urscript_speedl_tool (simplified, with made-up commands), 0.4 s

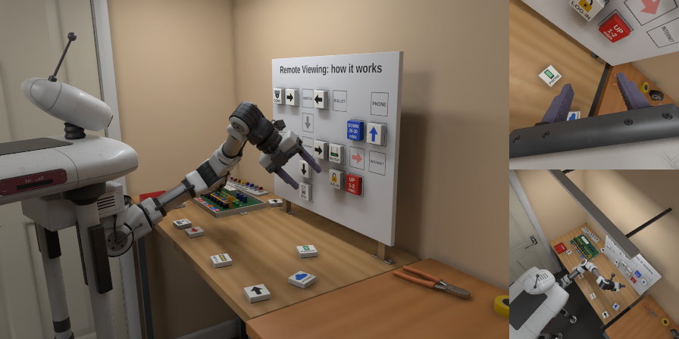R 126 284 1096, 68 72 10, 71 -63 -30, 68. Base. Camera 523, -1 23 97, 100 3 0

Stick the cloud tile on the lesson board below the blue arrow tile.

speedl(in_tool([-0.157, -0.072, 0.087, 0.50, -0.39, 0.37]), a=5)
rq_move(98)
set_base([0.000, 0.000, 0.000])
